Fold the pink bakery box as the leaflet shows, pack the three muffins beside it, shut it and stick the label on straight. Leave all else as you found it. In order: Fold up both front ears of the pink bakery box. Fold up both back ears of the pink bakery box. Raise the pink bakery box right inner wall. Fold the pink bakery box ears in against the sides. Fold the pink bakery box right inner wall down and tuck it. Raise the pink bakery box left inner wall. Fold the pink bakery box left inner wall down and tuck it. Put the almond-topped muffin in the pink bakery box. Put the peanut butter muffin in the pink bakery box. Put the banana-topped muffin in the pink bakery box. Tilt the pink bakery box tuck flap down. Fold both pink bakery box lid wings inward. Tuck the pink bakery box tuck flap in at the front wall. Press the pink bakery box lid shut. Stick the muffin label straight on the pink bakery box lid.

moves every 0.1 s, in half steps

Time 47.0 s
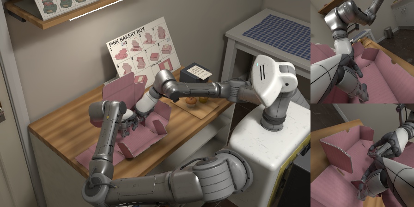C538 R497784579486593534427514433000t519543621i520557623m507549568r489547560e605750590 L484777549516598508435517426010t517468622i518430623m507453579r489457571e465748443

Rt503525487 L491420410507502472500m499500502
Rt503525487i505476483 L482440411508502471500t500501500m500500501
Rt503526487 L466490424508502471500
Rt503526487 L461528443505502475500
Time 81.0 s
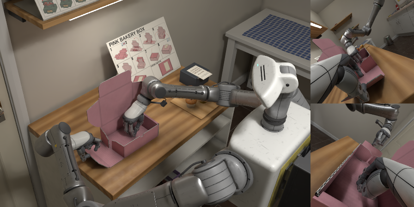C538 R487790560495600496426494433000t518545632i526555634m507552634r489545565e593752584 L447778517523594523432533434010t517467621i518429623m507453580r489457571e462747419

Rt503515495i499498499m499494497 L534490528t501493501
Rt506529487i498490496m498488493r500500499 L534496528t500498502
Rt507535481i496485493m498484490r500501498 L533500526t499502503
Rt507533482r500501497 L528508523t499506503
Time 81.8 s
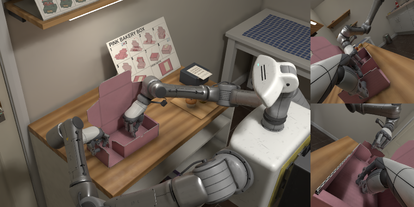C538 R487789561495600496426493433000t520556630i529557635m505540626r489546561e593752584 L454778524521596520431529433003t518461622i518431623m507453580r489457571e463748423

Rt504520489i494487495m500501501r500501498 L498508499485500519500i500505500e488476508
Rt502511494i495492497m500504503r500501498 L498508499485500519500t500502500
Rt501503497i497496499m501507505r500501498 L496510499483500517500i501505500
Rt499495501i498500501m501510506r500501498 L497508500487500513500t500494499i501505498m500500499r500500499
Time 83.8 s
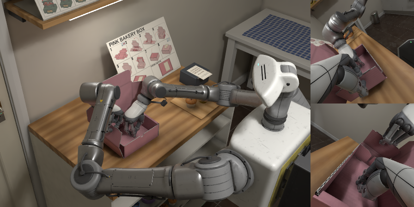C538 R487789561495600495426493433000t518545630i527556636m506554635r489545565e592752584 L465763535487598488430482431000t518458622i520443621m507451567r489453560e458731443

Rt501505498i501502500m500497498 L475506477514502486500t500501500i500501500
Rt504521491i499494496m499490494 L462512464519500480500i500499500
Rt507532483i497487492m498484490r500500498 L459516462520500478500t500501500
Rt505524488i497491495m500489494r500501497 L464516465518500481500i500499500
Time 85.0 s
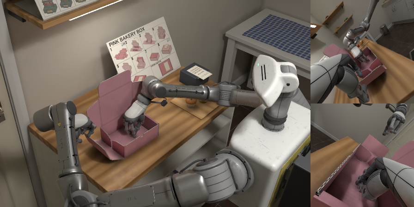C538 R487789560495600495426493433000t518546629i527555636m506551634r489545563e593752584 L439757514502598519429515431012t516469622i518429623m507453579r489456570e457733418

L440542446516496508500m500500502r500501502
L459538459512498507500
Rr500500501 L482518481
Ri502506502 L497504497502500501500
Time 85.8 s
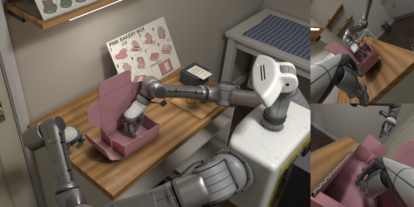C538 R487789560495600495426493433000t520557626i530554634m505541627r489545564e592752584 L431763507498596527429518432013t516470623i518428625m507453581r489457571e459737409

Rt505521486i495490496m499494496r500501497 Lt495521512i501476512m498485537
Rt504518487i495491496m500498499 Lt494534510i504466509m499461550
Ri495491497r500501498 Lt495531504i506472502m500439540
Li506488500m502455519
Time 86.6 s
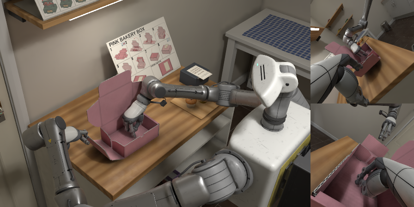C538 R487789561495600495426493433000t521558625i530555634m505540626r489547560e592752584 L431763507498596527429518432104t509510633i525390636m507388635r489457571e459737409

Rt501504497i497498501m501505504 L525552520503498497500
Rt500497501i498501502m501508505r500501498 L537556530509498489500t501496501i500501500m500503500
Rt498491503i499505502m501510506r500501498 L544526541517500483500t500498501i500498500m500501500
Rt498490503i500506501m501511505r499500500 L544500544522500479500t500494502i499500500m500503500r500500499
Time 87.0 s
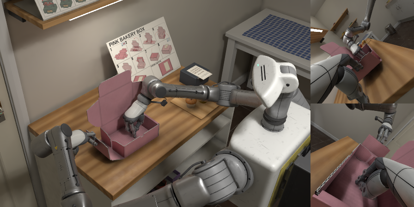C538 R487789561495600495426493433000t520552627i529556636m506544630r489548558e593752584 L439771513505594533431527433099t509507634i525392636m507391635r489457571e462745410

Rr500499503 L543490542522500476500t500487503i500504501m500506501r500500497
Rm501506503r500498505 L541490541522500476500t500486502m500507500r500500497
Rr501498505 L544494544523500478500t499483502i500508502m500509500r500500497
L544498544523500478500t499491500i500504500m500505499r500500497
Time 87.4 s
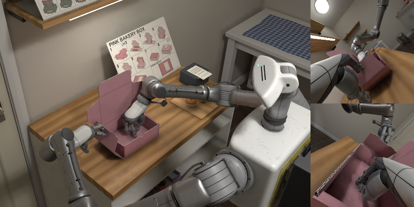C538 R487789560495600495426493433000t518547628i528555636m507551634r489545563e592752584 L448769523520585549438549439077t511492637i525398638m507398636r489457568e466753414

Rr500499502 L546504542520500478500t499491499i500505500m500506500r500500497
L543508542518500481500t498498499i500502499m500502500r500499497
L541512541515500484500t498495499i500501499m500504500r500499497
Rt500499501 L539512537512500489500t498499499i500498498m500502500r500499497
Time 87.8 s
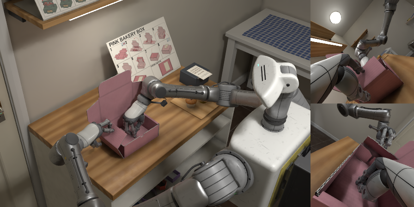C538 R487789560495600495426493433000t518546629i528555636m507552634r489544565e592752584 L459770533532573561447567448061t513484636i524408639m506404635r489456564e471762419

Ri502506501 L535512533t498495499i500499498m500504500r500499497e512514517
L530512530499498502500t498499499m500502500r500499497
Rr500500501 L525512526495500503500t499493498i500504498m500506499r500499498
L524512522492500507500t499507498i502500498m500503500r500501507
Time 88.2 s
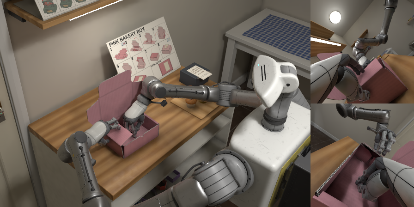C538 R487789560495600495426493433000t518546629i528555636m507552634r489544565e592752584 L465773539532573560447566447054t514480635i524409637m506409635r489455560e473764422

Rm500501500 L519512518488500511500i502500498
L514512514487500516500t500501499i501494499m500502500r500501510
L511510512486500517500t500501500i500498500m500503500
Rt500500501 L514512509483500517500i500501500m500501500
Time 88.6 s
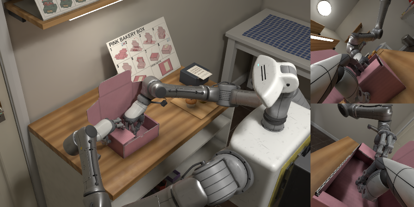C538 R487789560495600495426493433000t518546629i528555636m507552634r489544566e592752584 L467775542525581553441556442060t513484634i526405635m506411635r489456571e471762424

L513514506482500519500t500496500i500506500m500502500r500500499
Ri501505501 L509512502485500516500t500493500i500506500r500500497
Lt500493499m500503499
Lt500493499i500504500m500504499r500500497
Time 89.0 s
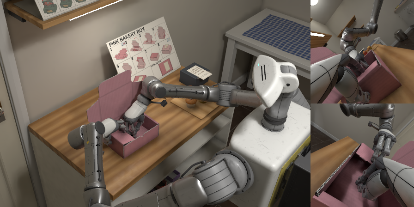C538 R487789560495600495426493433000t518546630i527555636m507553634r489544566e592752584 L468778542516588545436544437056t513483634i526410635m506413635r489456569e469758424

L503502503500500500500t500493499
Lt500493500i500504500
L504500501t500493500
L504502501495500503500t500493500
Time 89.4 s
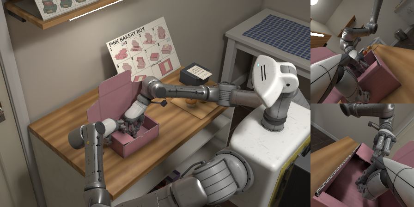C538 R487789560495600495426493433000t518546630i527555636m507553634r489544566e592752584 L469778542516588545436543437054t513483634i526412635m506415634r489456567e469758424

L505506504488500511500t500493499
L506508505483500517500t500494499
L506510505483500517500t499494499
L505510504485500516500t499493499i500503500m500502500
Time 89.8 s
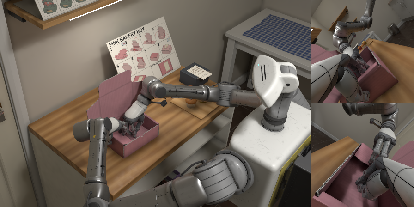C538 R487789560495600495426493433000t518546630i527555636m507553634r489544566e592752584 L469780542504594534432528433050t514481634i525413635m506416634r489456567e466755427

L503510503486500514500t499493500
L503510503487500513500t499494500i500503500m500503501
L500508503491500508500t499494500i500503500
L499506502t499493499i500503500m500503500
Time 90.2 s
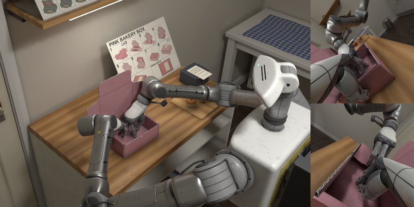C538 R487789560495600495426493433000t518546630i527555636m507553634r489544566e592752584 L468781541497596526430517431044t514477634i525416635m506418635r489456567e465752429

L497506497501500498500t499491498i500504499m500504499r500499499
L495504496508500491500t499491498i500505499m500505499r500499498
L494502495514500483500t498491498i500506499m500505499
L492502494519500480500t498490498i500505500m500505499r500500498
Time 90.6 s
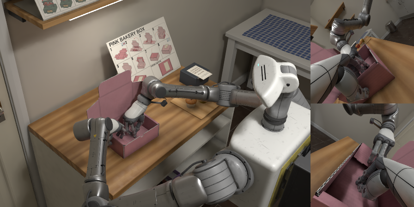C538 R487789560495600495426493433000t518546630i527555636m507553634r489544566e592752584 L467781540504594533432527432036t515473633i526420635m506422634r489455565e466753427

L491504492522500476500t498489498i500505500m500505499
L492504494518500481500t498489498i499505500m500505499r500500498
Lt497489498i499506499m500506499
Lt497488498i499507499m500507499r500499498
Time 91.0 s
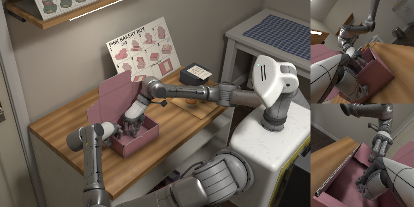C538 R487789560495600495426493433000t518546630i527555636m507553634r489544566e592752584 L466781539513590542435540436028t516469633i525424635m506425634r489455563e468758423

Lt497488497i500507499m500507498
Lt497486496i500506499m500507498
Lt496485496i500506499m500508498r500499499
Lt496484495
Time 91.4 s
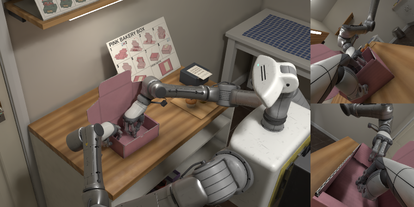C538 R487789560495600495426493433000t518546630i527555636m507553634r489544566e592752584 L466781539513590542435540435019t516466633i525430634m506430634r489454562e468758423

Lt496484495i500504499r500499499
Lt496484495i500504499m500507498r500500499
Lt495484495
Lt495484495
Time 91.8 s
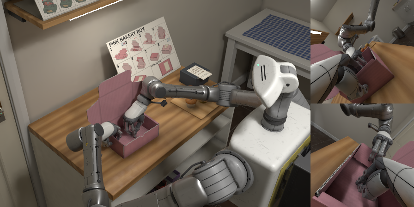C538 R487789560495600495426493433000t518546630i527555636m507553634r489544566e592752584 L466781539513590542435540435019t516465633i526430634m507431634r489453561e468758423

L505504504t494485495m500506498
L502514504t494487496i499502500m500505498
L501524506500500500500t493488497
L504526508491500508500t493490497i500502500m500504498
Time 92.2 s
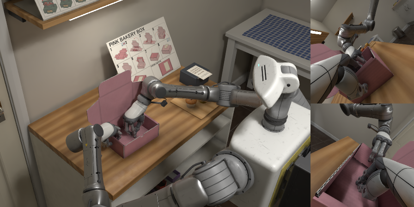C538 R487789560495600495426493433000t518546630i527554636m507553634r489544566e592752584 L465783539512590542434539435018t516463632i525429635m507430634r489454561e469758423

L507526508481500518500t500490498i499503499m499504499
L507522508478500521500t500491498
L507524508478500521500t500492498
L507526508478502518500t500492498
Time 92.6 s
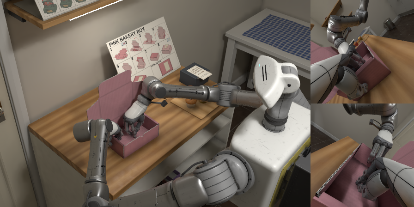C538 R487789560495600495426493433000t518546630i527555636m507553634r489544566e592752584 L465784539498595530430520431016t517462632i525430634m506431633r489453559e466753427

L505528507479500516500t500492499
L505528507480500515500t500493498
L505526504483500512500t500493498
Lt500493498r500500502
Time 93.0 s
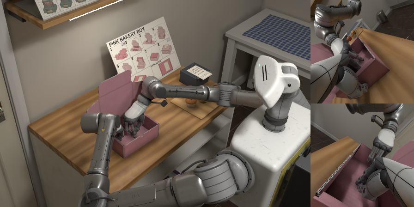C538 R487789560495600495426493433000t518546630i527555636m507553634r489544566e592752584 L465785540486597517429502430014t517463632i524432634m506433633r489453558e464749431

Lt500491498i500502500m500502500
Lt500491498
Lt500491498m500502500
Lt500492498
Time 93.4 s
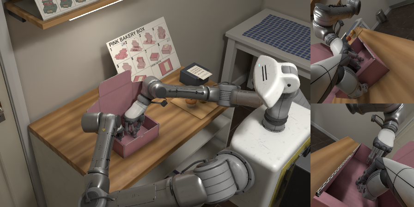C538 R487789560495600495426493433000t518546630i527555636m507553634r489544566e592752584 L465785540485597517429501430013t516463633i525433634m506434633r489453558e464749431

L502514501t500497499i500501500m500501500r500500501
L502506501497500497500t500499500i500499500m500499500
L507502503492500504500t500501500
L516502508487500510500t500499500i500500499m500501500
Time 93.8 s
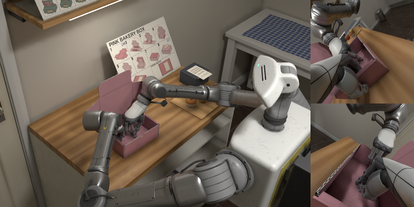C538 R487789560495600495426493433000t518546630i527555636m507553634r489544566e592752584 L466785540483598513429497430017t516466633i525432634m506433633r489453559e463748432

L514500509i500501500m500501500
L506500502t500498500i501496502m500497502r500502507
L500500497504500495500t502483495i500501500m500502499r500503510
Rt500501500 L497498495506500492500t503471490i499509498m500508497r500502506
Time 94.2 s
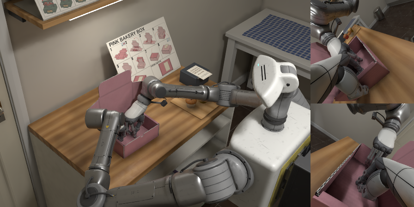C538 R487789560495600495426493433000t518546630i527555636m507553634r489544566e592752584 L467784540483598512429496430020t516467634i525430635m506432634r489456565e463748434

L494498495506500492500t505461482i498517493m500516492r500499500
L494500495508500491500t505462482i498515494r500499497
L497500497506500492500t504463482i498515494m499515493r500499498
L498500499504500495500t504464483i499513496r500500498
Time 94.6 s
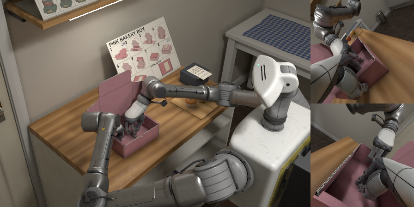C538 R487789560495600495426493433000t518546630i528555636m507553634r489544566e592752584 L466784539487598516428502430011t517462633i524435633m507435633r489453563e463749431

Lt504465483r500500498
Lt504466483
Lt504466484i498514495m499515493
Lt504467483i497514494r500501499
Lt504467483
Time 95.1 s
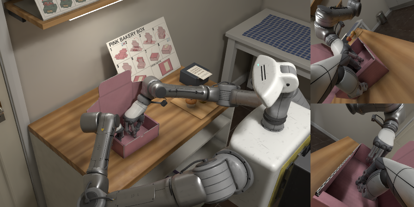C538 R487789560495600495426493433000t518546630i527555636m507553634r489544566e592752584 L466784539487598517428503430010t517461633i525435634m507435634r489453561e463749431

Lt504467483
Lt504467483
Lt503467483
Lt503467483
Lt503467483
L500502503t503467484
L499508504t503467484m499515492
L500516503t503467484
L499524502t503467484
